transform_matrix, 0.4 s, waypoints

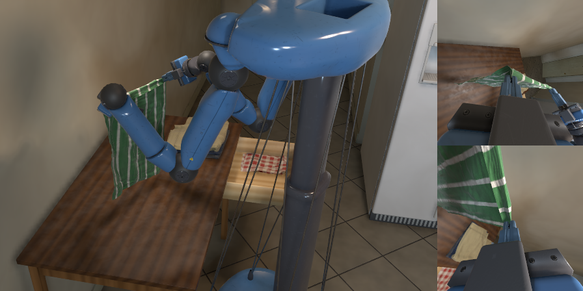R 498 1 1286, 86 -1 -51, 51 0 86, 2. L 500 287 1285, 65 -51 -56, -8 -78 63, 2. Base. Camera -596 1252 2041, 47 -70 -54, -82 -58 3
right matrix: 0.009 0.513 0.859 0.498 1.000 0.002 -0.011 0.001 -0.008 0.859 -0.513 1.286; gripper: 0.002
left matrix: 0.754 -0.078 0.652 0.500 0.365 -0.776 -0.514 0.287 0.546 0.626 -0.557 1.285; gripper: 0.002
base: 0.000 0.000 0.000

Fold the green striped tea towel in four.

right matrix: 0.009 0.505 0.863 0.496 1.000 0.003 -0.012 0.000 -0.008 0.863 -0.505 1.283; gripper: 0.001
left matrix: 0.777 0.119 0.618 0.500 0.533 -0.646 -0.546 0.287 0.335 0.754 -0.565 1.283; gripper: 0.001
